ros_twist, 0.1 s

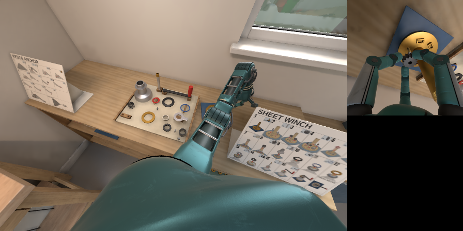R 399 -488 96, 7 15 -99, 45 88 17, 27, tips 0 -15 152, 22 13 153, -22 13 153. Base. Camera 97 -24 640, 53 -19 -83, -33 -94 0

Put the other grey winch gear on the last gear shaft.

twist: {linear: {x: 0.004, y: 0.015, z: -0.031}, angular: {x: 0.00, y: 0.00, z: 0.00}}
gripper: {position: 0.012}
thumb: {thumb_x: 0.000, thumb_y: 0.000, thumb_z: 0.000}
index: {index_x: 0.000, index_y: 0.000, index_z: 0.000}
middle: {middle_x: 0.000, middle_y: 0.000, middle_z: 0.000}
cmd_vel: {linear: {x: 0.000, y: 0.000}, angular: {z: 0.00}}
